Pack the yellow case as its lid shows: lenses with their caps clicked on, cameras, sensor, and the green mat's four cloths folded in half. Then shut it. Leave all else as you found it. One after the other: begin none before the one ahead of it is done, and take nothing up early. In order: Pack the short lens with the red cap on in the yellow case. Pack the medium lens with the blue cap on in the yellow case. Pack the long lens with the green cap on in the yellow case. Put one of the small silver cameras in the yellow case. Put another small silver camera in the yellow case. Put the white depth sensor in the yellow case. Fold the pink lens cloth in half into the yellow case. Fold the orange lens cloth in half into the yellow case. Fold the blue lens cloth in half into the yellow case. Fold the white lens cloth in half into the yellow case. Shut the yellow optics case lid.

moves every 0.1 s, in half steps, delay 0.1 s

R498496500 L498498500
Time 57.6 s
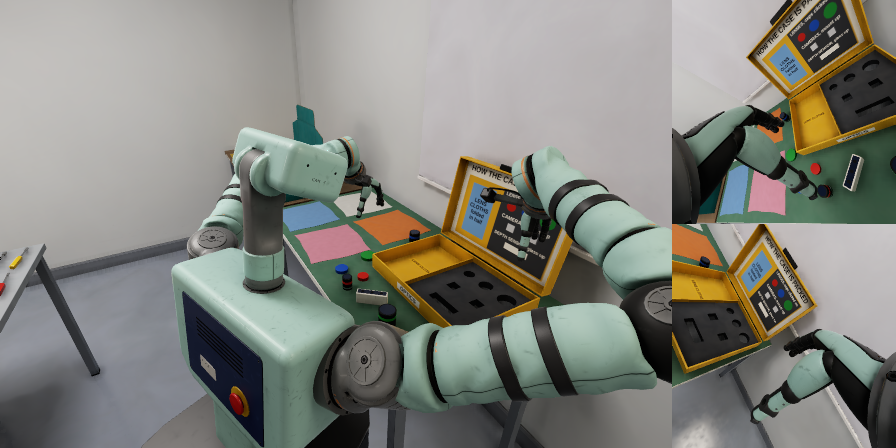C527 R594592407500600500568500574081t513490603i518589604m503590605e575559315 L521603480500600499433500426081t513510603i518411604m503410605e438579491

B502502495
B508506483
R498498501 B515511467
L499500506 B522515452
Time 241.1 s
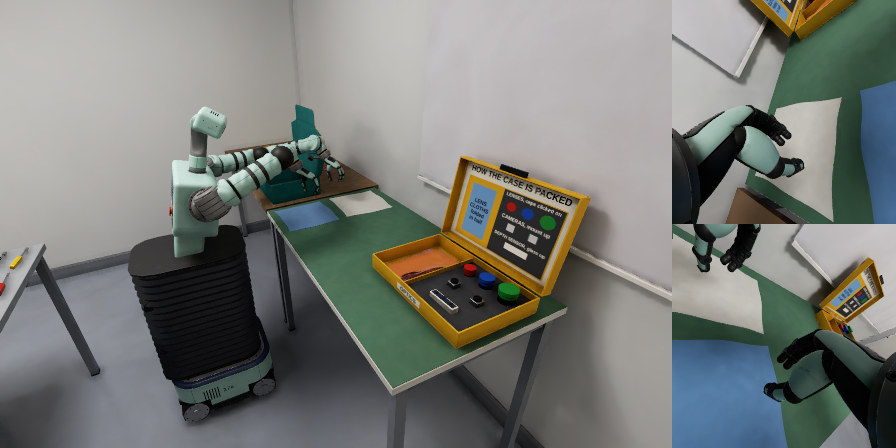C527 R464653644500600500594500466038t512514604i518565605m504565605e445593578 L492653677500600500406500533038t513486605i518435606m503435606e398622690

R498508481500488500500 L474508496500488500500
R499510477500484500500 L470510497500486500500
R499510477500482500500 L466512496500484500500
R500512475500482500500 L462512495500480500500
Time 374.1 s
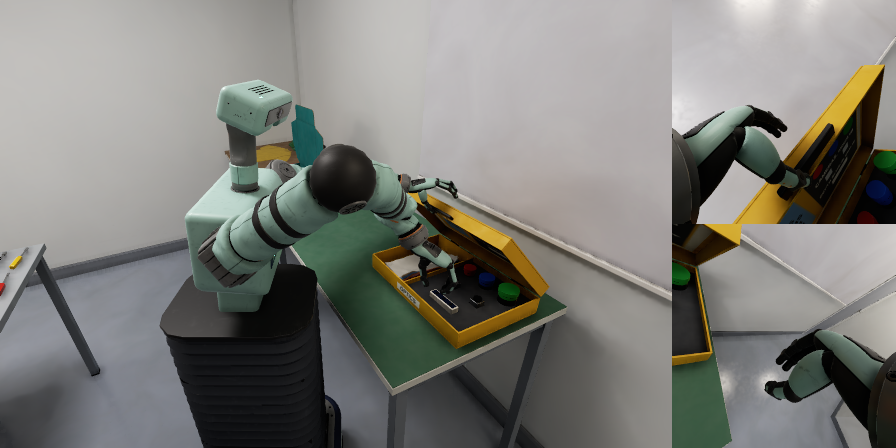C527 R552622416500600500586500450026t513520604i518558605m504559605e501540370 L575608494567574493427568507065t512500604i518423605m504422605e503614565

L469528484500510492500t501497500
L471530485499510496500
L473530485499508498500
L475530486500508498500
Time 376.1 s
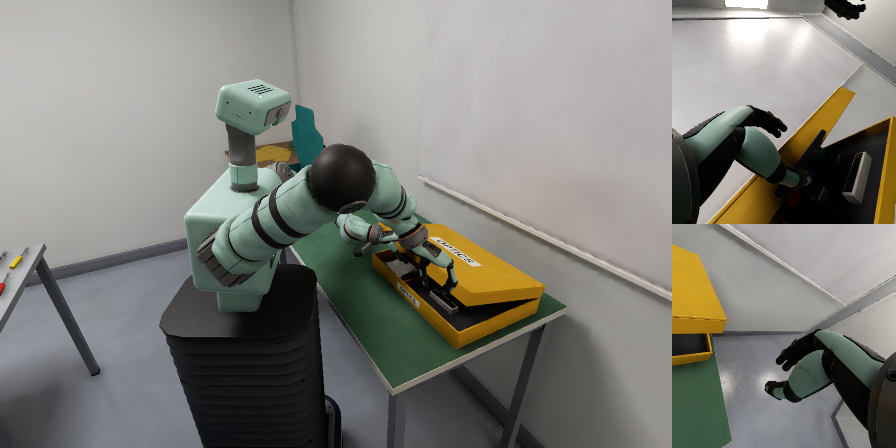C527 R552622416500600500586500450026t513520604i518558605m504559605e501540370 L554644483569566472439575525064t514499604i518423605m504422605e482633570

L498510500500502500500
hold
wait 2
L502498500t497496500
L502502499500502498500t496495500
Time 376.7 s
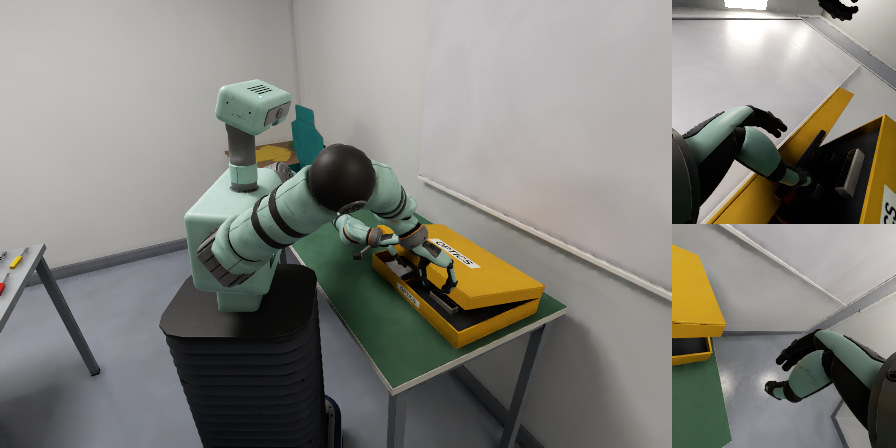C527 R552622416500600500586500450026t513520604i518558605m504559605e501540370 L553647483569566471439575525065t513500605i518423605m504422605e481634570

L502506499
L502510500500502500500
L500516500500504500500
L500520500500506498500
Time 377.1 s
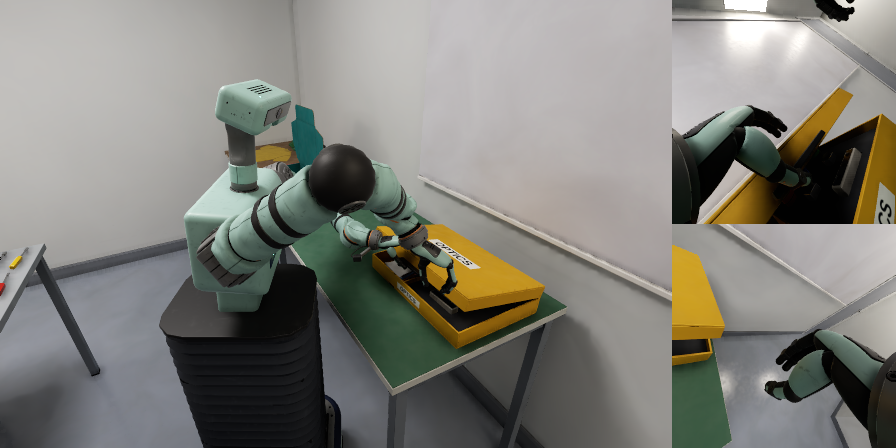C527 R552621416500600500586500450026t513520604i518558605m504559605e501540370 L553649482569566469439575526065t513500605i518423605m504422605e480635570

L502522500e498502501
L502524500500504498500
L504524501500506498500t496494500
L504526501500506498500
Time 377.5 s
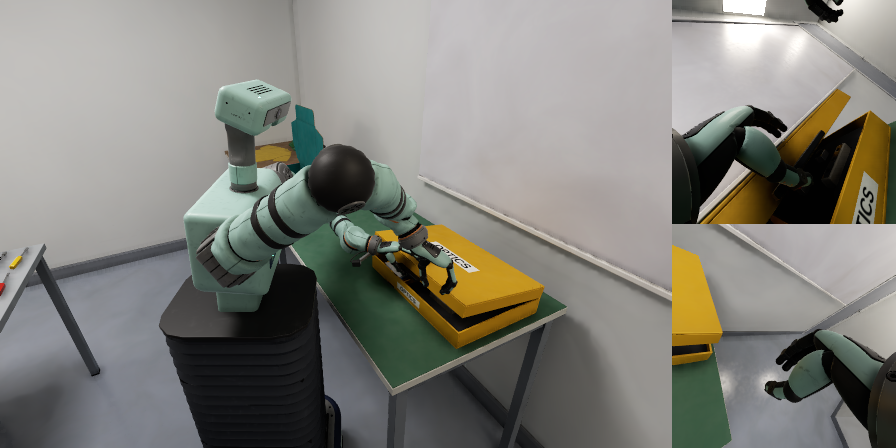C527 R552622416500600500586500450026t513520604i518558605m504559605e501540370 L552654482568566467441576528065t514500604i518423605m504422605e478636570

L504524501502506499500
L504522501502506499500t494492500
L503522503500506498500t493492500
L505520503
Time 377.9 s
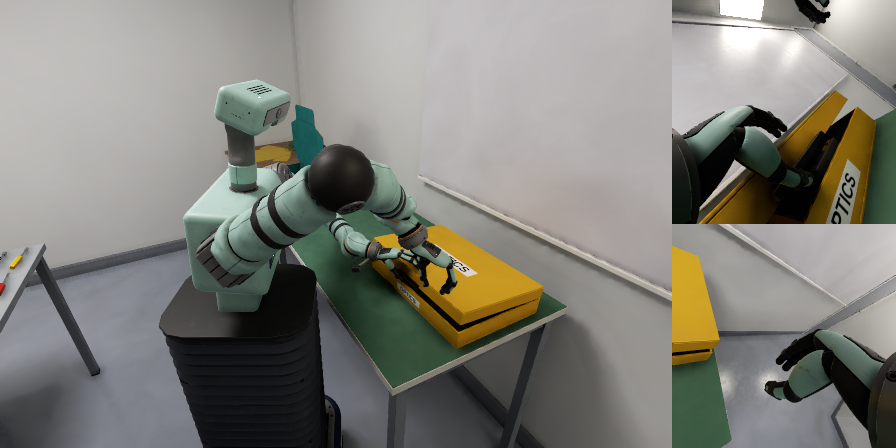C527 R552621416500600500586500450026t513520604i518558605m504559605e501540370 L552660481567566465442575530066t515501604i518423605m504422605e476638569

L505516503500504498500t492492500
L505512503t491491500
L507510504500504498500
L507506504t490491500
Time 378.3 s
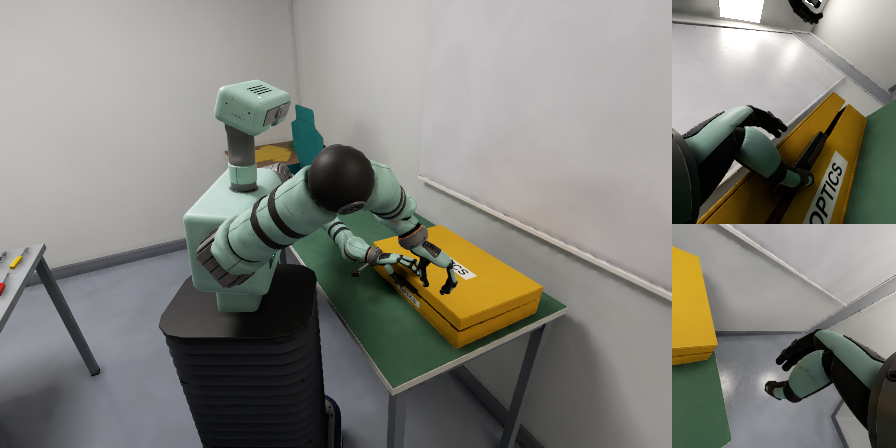C527 R552621415500600500586500450026t513520604i518558605m504559605e501540370 L551664481566565463443576531065t515500604i518423605m504422605e474641569

L507506504e508496500
L507506504502502499500t490491500e508496500
R500498500 L509506504t490491500
L509506504t490491500
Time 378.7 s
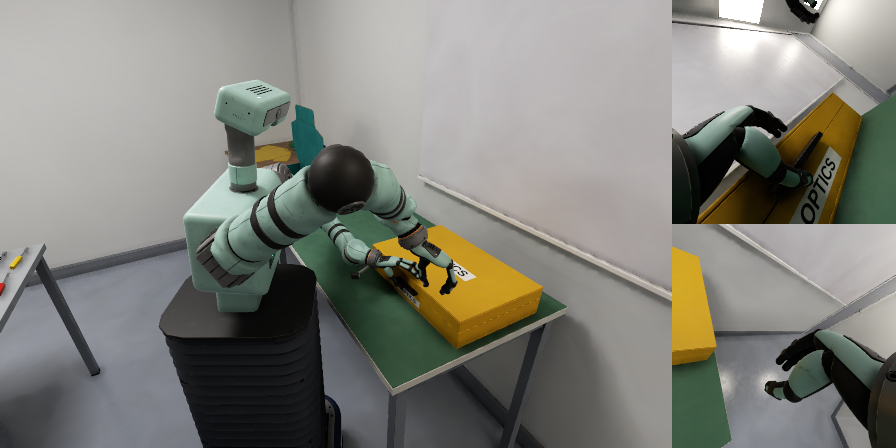C527 R552621415500600500586500450026t513520604i518558605m504559605e501540370 L551667481566565462443576532064t514499604i518423605m504422605e474641568

L509506504t489492500
L509504504t490493500
L509502504
L509502504500502498500t491494500
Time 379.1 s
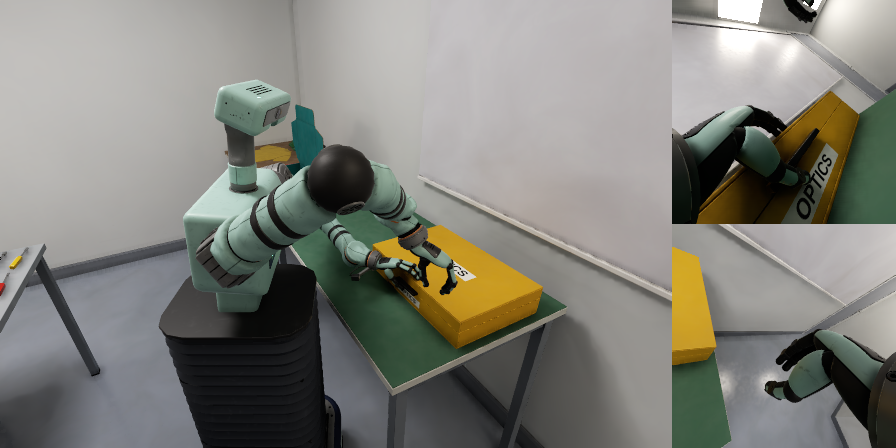C527 R551621415500600500586500450026t513520604i518558605m504559605e501540370 L551668481566565462443576532063t512497605i518421605m504421605e473642568

Lt492495500m500502500
Li499502501
L509500504
Lt498497500i500505501m500502500
Lt500497500
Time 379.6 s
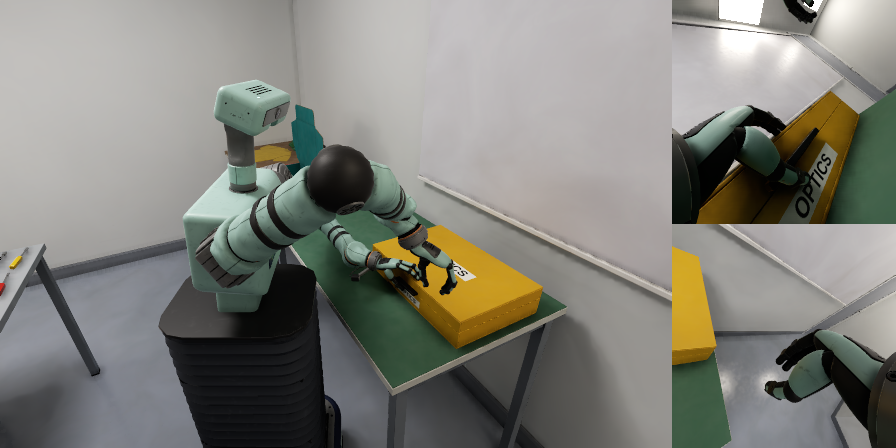C527 R551622415500600500586500450026t513520604i518558605m504559605e501540370 L551668481566564461444576532064t512498605i518421605m504421605e473643568

L507500504t500499500i500501500m500501500
L501500502t498500500i500499500m500499500
L496500501t497501500i499498500m500498500
L488498499500500500500t497502500i499498500m500498500
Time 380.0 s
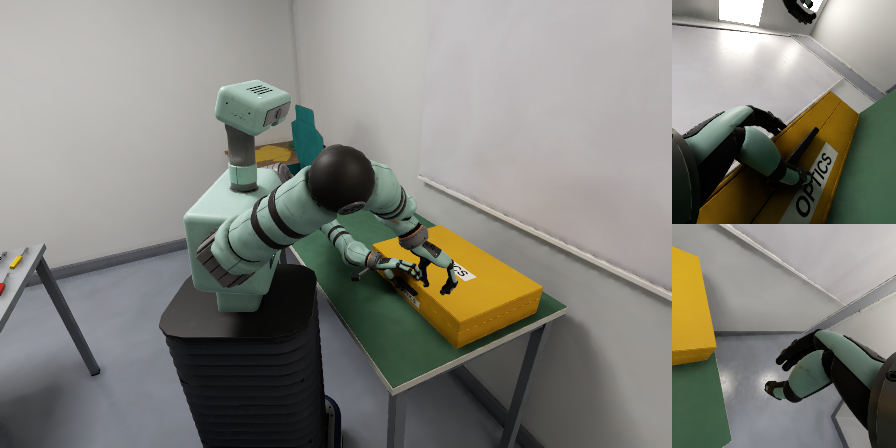C527 R552622416500600500586500450026t513520604i518558605m504559605e501540370 L551669481566564461444577532067t513499605i518419605m504419605e473643568

L480496497t498503500i500498500m500498500
L473494493t500505500i500497500m500496500
L469488492502500500500t501505500i500497500
L471482493503500503500t501504499
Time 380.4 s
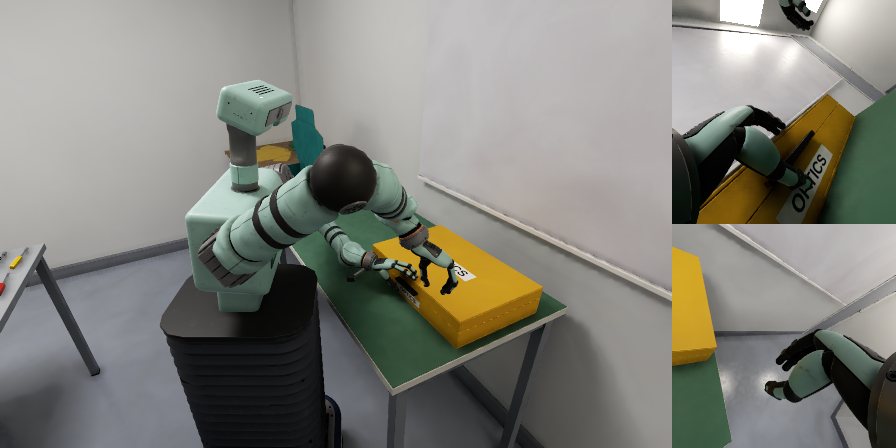C527 R552622416500600500586500450026t513520604i518558605m504559605e501540370 L547668480566565462444576532075t511503605i518416605m504416605e470643568

L479472493504498509500e518478513
L489462495507496514500t501502499e534468514
L493456496508496516500t500502500e540464512
L493454496510496519500t500501500
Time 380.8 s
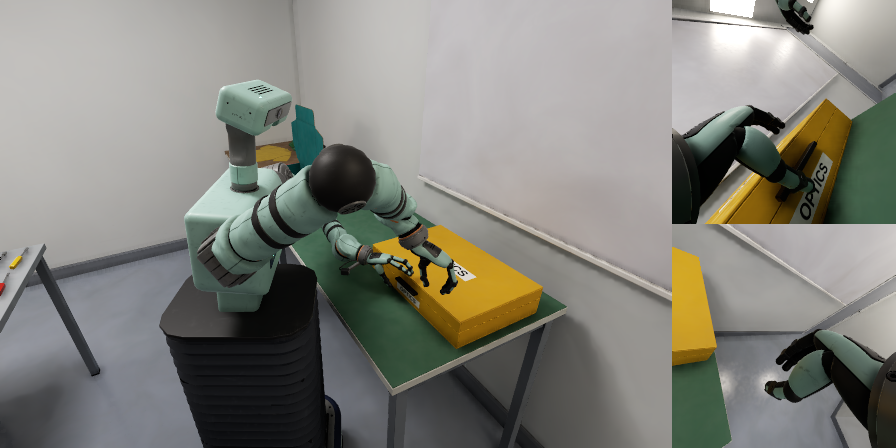C527 R552622416500600500586500450026t513520604i518558605m504559605e501540370 L543662479561571466438570534079t513506604i517414605m504414605e473639571

L493452496510498519500
L493452496510498517500
L493452496510496517500
L493454494510496519500
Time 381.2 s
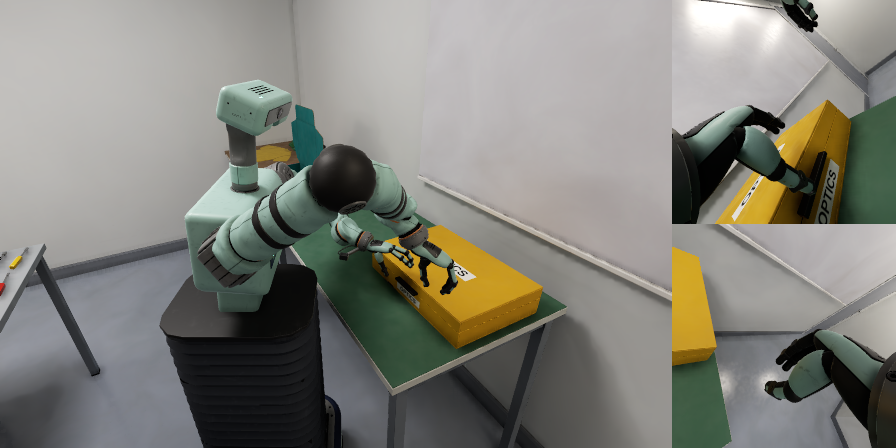C527 R552622416500600500586500450026t513520604i518558605m504559605e501540370 L542653479552581473428559537080t512507604i517414605m504414605e482631572

L495456495510496519500
L495458497508496516500e544464490
L495462497507498514500
L495468497507498514500
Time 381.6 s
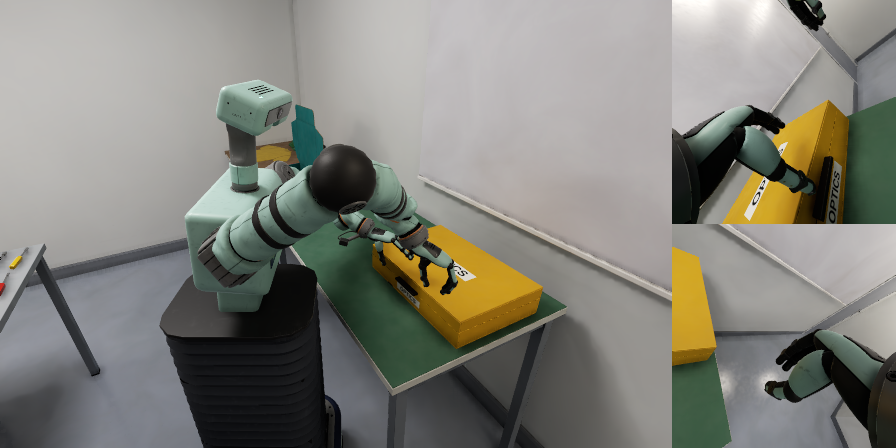C527 R552622416500600500586500450026t513520604i518558605m504559605e501540370 L540643478540589480420545539080t512507604i517414605m504414605e493623570

L495472497505498512500
L497478497504498507500
L496484499503498505500
L496490499503500503500
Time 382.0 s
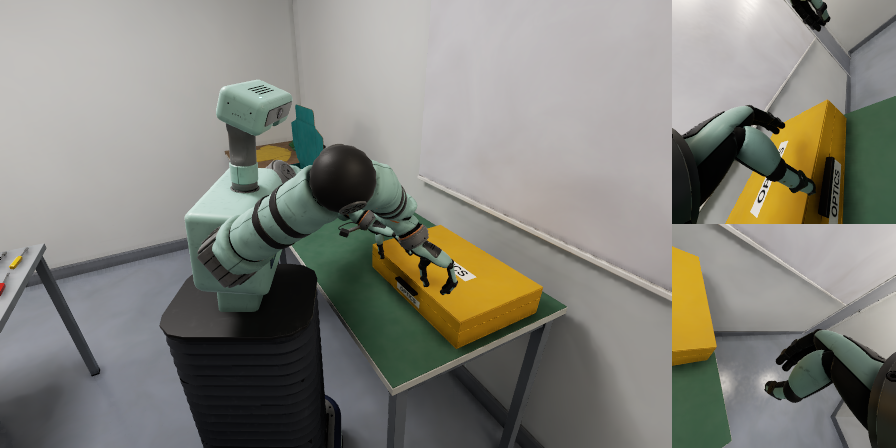C527 R552622416500600500586500450026t513520604i518558605m504559605e501540370 L539639478535592483416538539080t512507604i517414605m504414605e497619568

hold
L498496500500500500500
hold
hold
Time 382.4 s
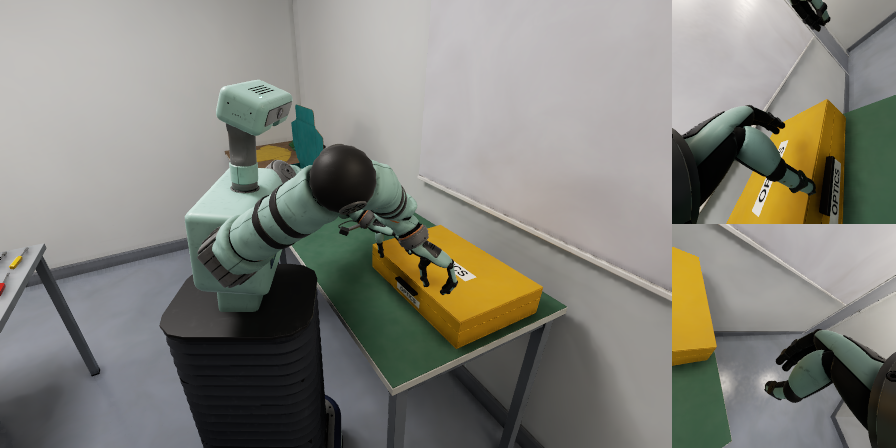C527 R552622416500600500586500450026t513520604i518558605m504559605e501540370 L539639478534593484416538540080t512507604i517414605m504414605e498618568

hold
hold
hold
hold
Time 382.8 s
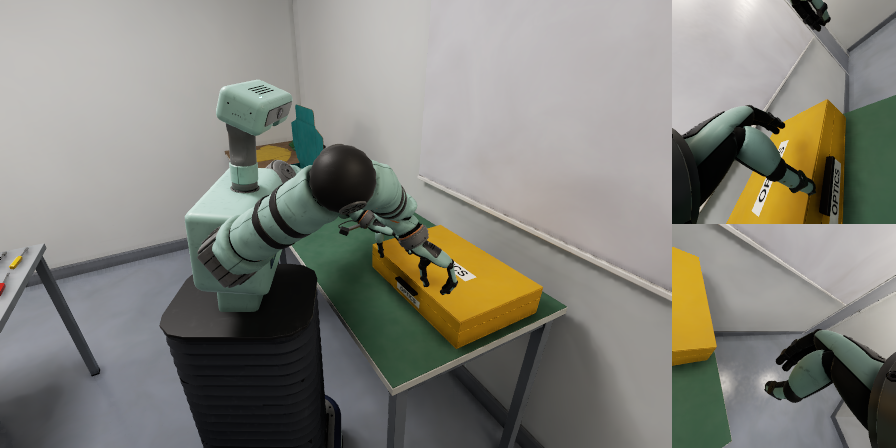C527 R552622416500600500586500450026t513520604i518558605m504559605e501540370 L539639478534593484416538540080t512507604i517414605m504414605e498618568

hold
hold
hold
hold
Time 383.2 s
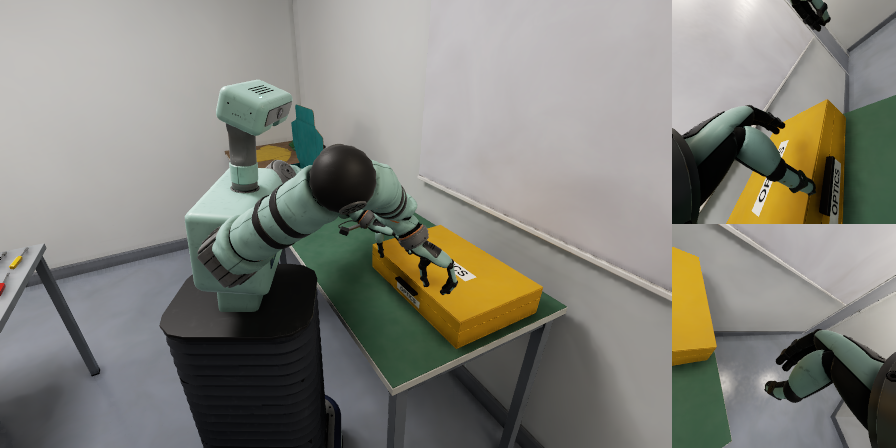C527 R552622416500600500586500450026t513520604i518558605m504559605e501540370 L539639478534593484416538540080t512507604i517414605m504414605e498618568

done
